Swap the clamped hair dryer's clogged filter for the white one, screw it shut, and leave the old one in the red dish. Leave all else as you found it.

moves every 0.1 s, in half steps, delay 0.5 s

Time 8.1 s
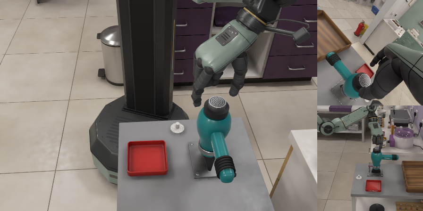C543 R535624393500600500406500467050t520509649i520604650m508552590r486548580e515582478

R498502500t500501500
R498508500t500504500i500497500
R500514500
R500516500t500513500i500488500m500500497r500500497
R500512500t500501500i500499500m500499500r500500499
R500508500t500502500i500498500m500500501r500500501
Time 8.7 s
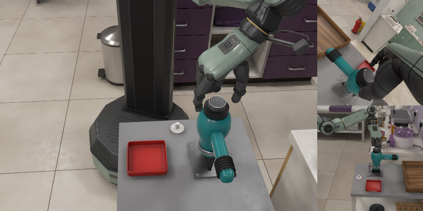C543 R535627394500600500406500467050t520509649i520604650m508553590r486548580e514583478

Rt500503500i500497500
Rt500508500i500492500r500500501
R500500500t500510500i500490500
Rt500507499i500493499m500500499r500500499
Rt501519496i502481496m500500496r500500497
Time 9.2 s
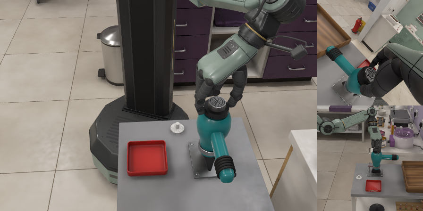C543 R535630394500600500406500467039t520516649i520597650m508552589r487548578e514583478

Rt502531492i504469492r500500496
R498500500500492500500t503533492i505468492m500500496
R500498500500480500500t503536491i505466491m500500496r500500497
R500498500500466500500m500500496r500500497
R498500500500454500500m500500496r500500497
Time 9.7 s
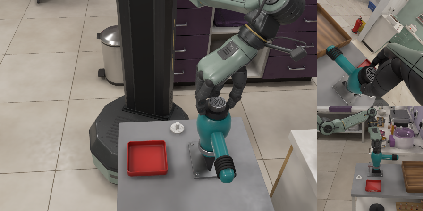C543 R535630394500600500406500467033t520520649i519592650m508553588r487549579e514583478

R498500500498440498500m500500496r500501497
R498500500498430498500i505466491m500500496r500501497
R498500500500426500500
R500500500500424500500m500501497r500501497
R500500500498424498500
